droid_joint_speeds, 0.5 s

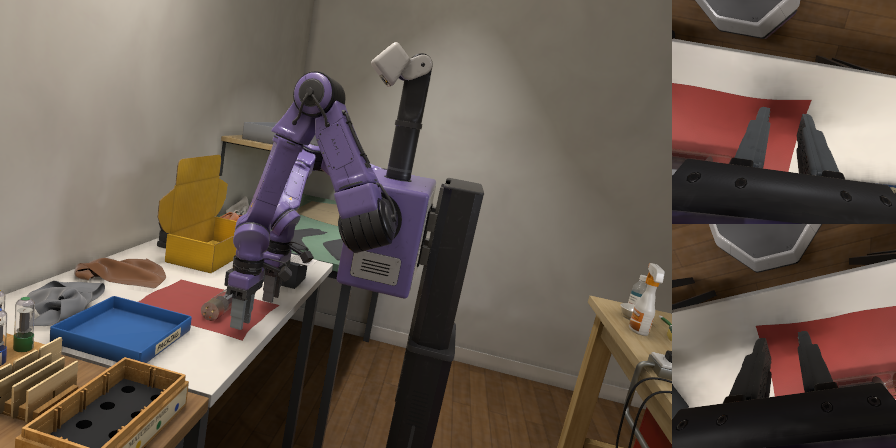R joints 108 10 63 117 76 73 -97, 321 23 36, 0 0 -100, 2 100 0, 32. L joints 153 -11 5 141 37 -15 -21, 325 216 35, 0 0 -100, 2 100 0, 32. Torso joints 710. Base. Camera -79 1309 554, 19 -96 -22, -96 -23 17

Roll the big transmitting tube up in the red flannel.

[-0.01, 0.00, -0.01, 0.00, -0.01, -0.01, 0.00, 0.66, -0.02, 0.00, 0.01, -0.01, 0.00, 0.02, 0.00, 0.66, 0.000, 0.000, 0.000, 0.000]
